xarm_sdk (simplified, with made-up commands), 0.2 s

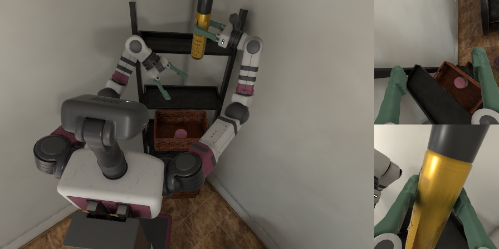R 584 -191 1580, 32 94 5, 95 -32 2, 49. L 433 -127 1401, -16 -74 -65, -82 47 -33, 100. Camera -183 -171 2012, 58 -2 -81, 9 -99 10
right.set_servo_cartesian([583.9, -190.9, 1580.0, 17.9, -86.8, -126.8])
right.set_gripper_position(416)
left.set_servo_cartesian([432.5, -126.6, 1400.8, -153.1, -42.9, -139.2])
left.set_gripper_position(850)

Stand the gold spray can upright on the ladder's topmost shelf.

right.set_servo_cartesian([625.4, -187.2, 1598.7, 17.5, -86.3, -132.4])
right.set_gripper_position(323)
left.set_servo_cartesian([432.6, -125.6, 1401.0, -153.1, -42.9, -139.2])
